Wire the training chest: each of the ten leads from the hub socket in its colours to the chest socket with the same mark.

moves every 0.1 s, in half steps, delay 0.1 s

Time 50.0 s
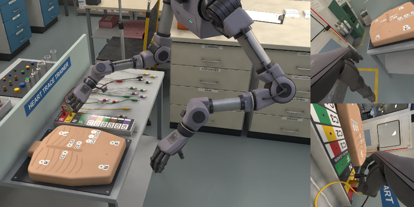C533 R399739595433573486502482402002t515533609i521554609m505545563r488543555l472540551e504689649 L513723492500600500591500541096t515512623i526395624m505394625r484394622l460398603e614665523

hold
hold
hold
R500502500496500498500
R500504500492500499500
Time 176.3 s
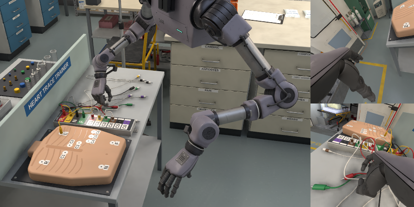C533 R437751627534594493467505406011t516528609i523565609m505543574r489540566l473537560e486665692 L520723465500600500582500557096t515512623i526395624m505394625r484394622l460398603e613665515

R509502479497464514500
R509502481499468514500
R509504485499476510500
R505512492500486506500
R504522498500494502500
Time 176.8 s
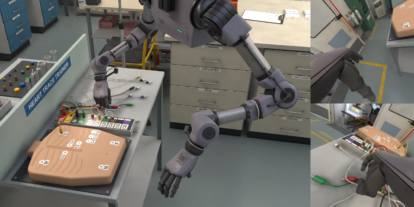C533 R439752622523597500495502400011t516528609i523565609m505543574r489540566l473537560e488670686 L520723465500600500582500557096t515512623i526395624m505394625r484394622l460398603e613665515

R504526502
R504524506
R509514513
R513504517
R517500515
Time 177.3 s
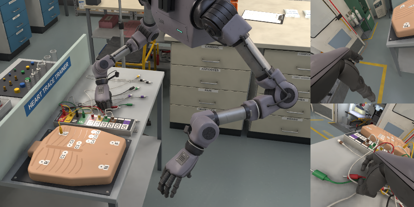C533 R441757623522598501498502400011t516528609i523565609m505543574r489540566l473537560e490673683 L520723465500600500582500557096t515512623i526395624m505394625r484394622l460398603e613665515

R515500509
R510500503
R504500502
hold
hold
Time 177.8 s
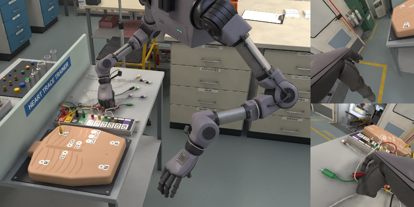C533 R444757625522598501497502400011t516528609i523565609m505543574r489540566l473537560e492671685 L520723465500600500582500557096t515512623i526395624m505394625r484394622l460398603e613665515

hold
hold
R500500500502496498500
R500500500502492496500
R502500498503486492500
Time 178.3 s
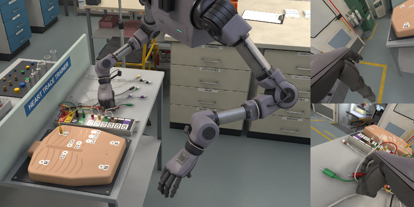C533 R444757625523597502499502400011t516528609i523565609m505543574r489540566l473537560e491671685 L520724465500600500582500557096t515512623i526395624m505394625r484394622l460398603e613665515

R504502498507480488500
R506502496509474483500
R506502496511470481500
R504500496509474483500
R504500496507480488500
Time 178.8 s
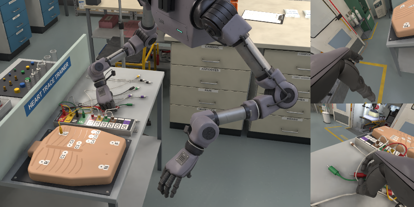C533 R445758625533593514521508402011t516528609i523565609m505543574r489540566l473537560e487677676 L520723465500600500582500557096t515512623i526395624m505394625r484394622l460398603e613665515

R506502494
R509504489502496498500
R507510491
R504514494
hold
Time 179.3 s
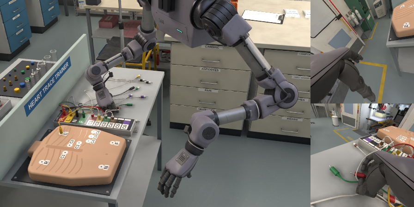C533 R447759623536591519528509404011t517528608i523565609m505543574r489540566l473537560e486681669 L520723465500600500582500557096t515512623i526395624m505394625r484394622l460398603e613665515

Rt498500500i500498500
Ri500495500
Rt498500501
Ri499495500
Ri499495500
Ri499495500
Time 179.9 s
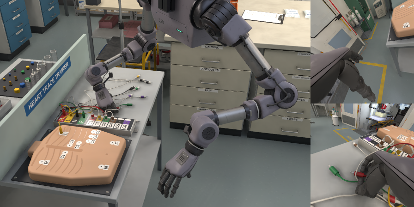C533 R447759623536591520528509404009t517527607i522560609m505543574r489540566l473537560e486681668 L520724465500600500582500557096t515512623i526395624m505394625r484394622l460398603e613665515

Ri499495500
Ri499495500
R502506498i499495500
Rt499503500i500498499l500500499
Rt499507499i500496497m500500498r500501498l500500498
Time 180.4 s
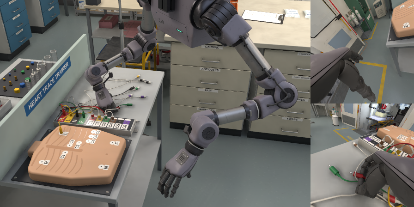C533 R447759623536591520528510404005t517528607i521553610m505543574r489540566l473537560e486681668 L520724465500600500582500557096t515512623i526395624m505394625r484394622l460398603e613665515

Rt499510498i499493495m500500497r500500497l500500497
Rt499510498m500500497r500500497
Ri499492495m500500497r500500497l500500498
Rt499510498m500500497r500500497l500500498
Rm500500497r500500497l500500498
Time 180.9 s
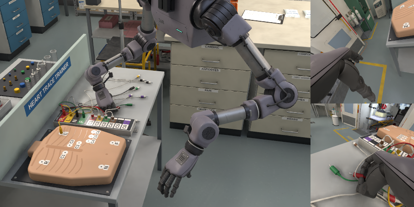C533 R447759623536591520528510404003t517530607i521552609m505543571r489540562l473537557e486681668 L520724465500600500582500557096t515512623i526395624m505394625r484394622l460398603e613665515

Rm500500497r500500497l500500498
Rm500500497r500501497l500500498
hold
Rm500500497r500501498l500501498
hold
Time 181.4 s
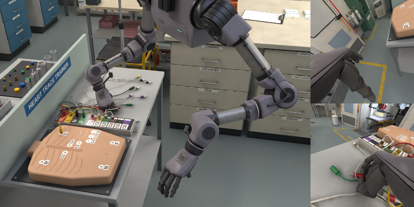C533 R447759623536591520528510404002t517530607i521552609m505543566r488541558l473538553e486681668 L520724465500600500582500557096t515512623i526395624m505394625r484394622l460398603e613665515

hold
Rm500501499r500501499l500501499
hold
hold
hold
Rm500501499r500501500l500501499
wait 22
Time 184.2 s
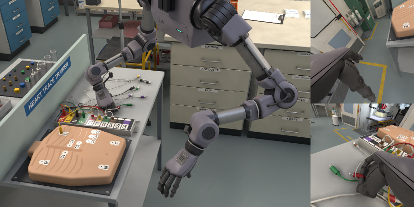C533 R447759623536591520528510404003t517530607i521552609m505545562r488543556l472540551e486681669 L520724465500600500582500557096t515512623i526395624m505394625r484394622l460398603e613665515

R498498494t500511497i499491494
R493490492t500513496i499489493
R483480489
R475470490500502500500i499490494
R482458493500506500500t502508498i500492496
